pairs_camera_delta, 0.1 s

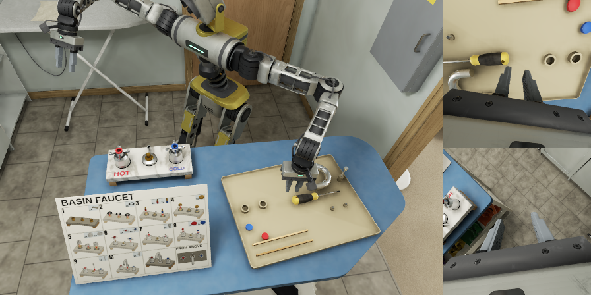R -590 -307 1195, -24 89 38, -90 -35 25, 52. L 250 143 1113, -6 66 75, -100 -6 -2, 23. Base. Camera 1040, 5 -64 -76

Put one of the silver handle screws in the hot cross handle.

R: position x=+0 y=+0 z=+0 | L: position x=+49 y=+14 z=+4 rotation rx=+0.3 ry=-1.2 rz=-2.2 grip=-2 | base forward=+0 left=+0 turn_left=+0.0
